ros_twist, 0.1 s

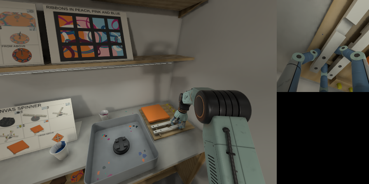R 462 -284 34, 0 -1 -100, 100 -1 0, 40, tips 0 -15 148, 28 21 147, -27 20 147. Base. Camera 68 181 613, 84 -28 -47, -32 -95 0

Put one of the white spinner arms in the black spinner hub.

twist: {linear: {x: -0.002, y: 0.000, z: 0.054}, angular: {x: 0.00, y: 0.00, z: 0.00}}
gripper: {position: 0.025}
thumb: {thumb_x: 0.000, thumb_y: 0.000, thumb_z: 0.000}
index: {index_x: 0.000, index_y: 0.000, index_z: 0.000}
middle: {middle_x: 0.000, middle_y: 0.000, middle_z: 0.000}
cmd_vel: {linear: {x: 0.000, y: 0.000}, angular: {z: 0.00}}
